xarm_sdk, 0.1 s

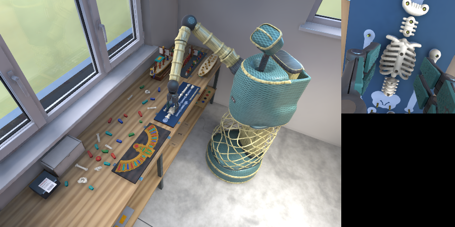R 630 -168 48, 1 0 -100, 72 -70 1, 63. Base. Camera 996 1053 1348, -19 -65 -73, -96 27 1
arm.set_servo_cartesian([629.6, -167.7, 47.7, 179.6, -0.3, 45.8])
arm.set_gripper_position(477)
base.move(0.0, 0.0, 0.0)

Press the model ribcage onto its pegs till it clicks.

arm.set_servo_cartesian([630.7, -166.5, 58.9, 179.7, -0.3, 45.8])
base.move(0.1, 0.0, 0.0)
